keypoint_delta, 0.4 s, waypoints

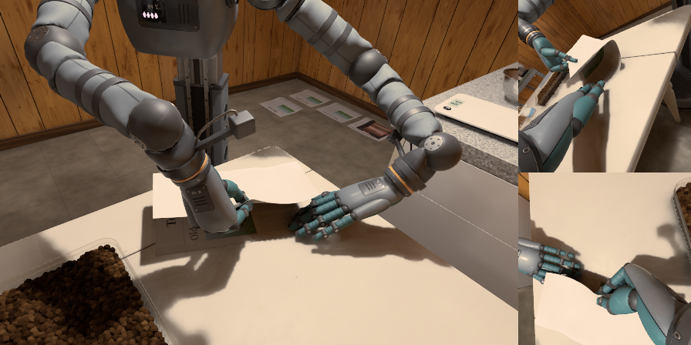R -4 373 405, 39 60 70, 20 69 -69, 0, tips 15 39 125, 23 49 125, 4 48 124, -13 47 121, -28 49 109. L 189 451 429, -7 100 -6, 99 7 9, 29, tips 55 -104 75, 27 -142 98, 4 -154 101, -18 -145 97, -40 -124 85. Camera 1192, 3 60 80, 100 -6 0

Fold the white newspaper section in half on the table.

R500500500500501499500501499t503526489i497486493m501495498r500501500 L496511501503496504532504507t500500500i499502502m502525521r500500500l500499499
